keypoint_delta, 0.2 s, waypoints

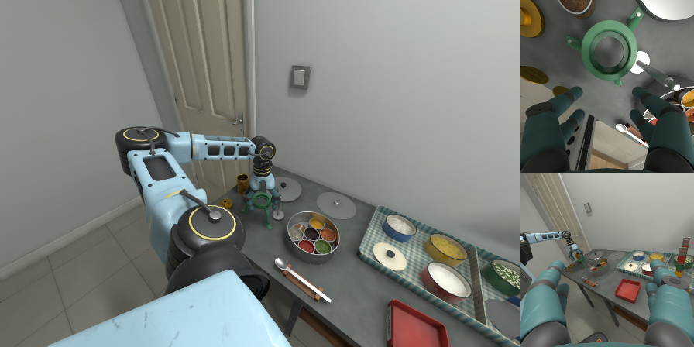R 362 253 -145, -6 15 99, 97 26 2, 112, tips 19 -66 131, 19 66 131, -19 66 131, -19 -66 131. L 8 476 459, 1 100 -9, 100 0 7, 66, tips 19 41 131, 19 -41 131, -19 -42 131, -19 41 131. Base. Head 66 36. Camera 1401, 0 59 81, 100 0 0

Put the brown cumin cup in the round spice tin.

R500500500500500500500500500t500500500i500500500m500500500r500500500 L466500559506500515501500484t500500500i500500500m500500500r500500500 B500500500 E500500
